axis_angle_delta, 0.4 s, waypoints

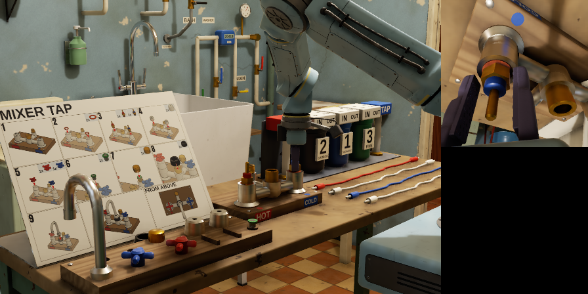R 530 -65 69, 0 -1 -100, -65 76 0, 35. Base. Camera -324 1041 399, 69 -69 -20, -71 -71 0

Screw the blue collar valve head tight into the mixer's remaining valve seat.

position: -0.6 -1.1 0.0; rotation: 0.00 0.00 1.00 44.4; gripper: 3.6
base: 0.0 0.0 0.0
